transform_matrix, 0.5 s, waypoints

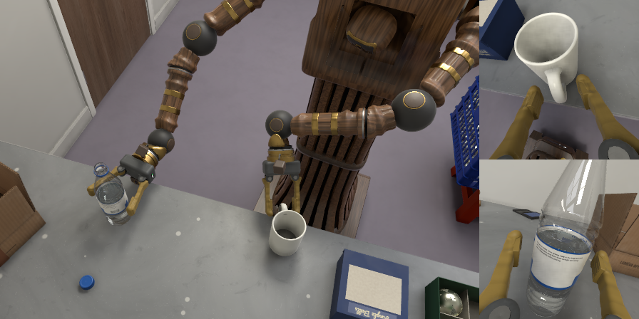R 688 -450 85, 100 -7 1, -7 -100 0, 100. L 526 -67 58, 65 35 -67, 48 -88 0, 50. Camera 1031 -15 888, -58 -20 -79, -39 92 5
right matrix: -0.007 -0.073 0.997 0.688 0.000 -0.997 -0.073 -0.450 1.000 0.000 0.007 0.085; gripper: 0.100
left matrix: 0.588 0.477 0.653 0.526 0.323 -0.879 0.351 -0.067 0.741 0.005 -0.672 0.058; gripper: 0.050

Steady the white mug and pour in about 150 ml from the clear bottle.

right matrix: -0.006 -0.073 0.997 0.688 0.001 -0.997 -0.073 -0.450 1.000 0.000 0.006 0.084; gripper: 0.058
left matrix: 0.587 0.477 0.655 0.526 0.318 -0.879 0.356 -0.067 0.745 -0.001 -0.667 0.058; gripper: 0.010
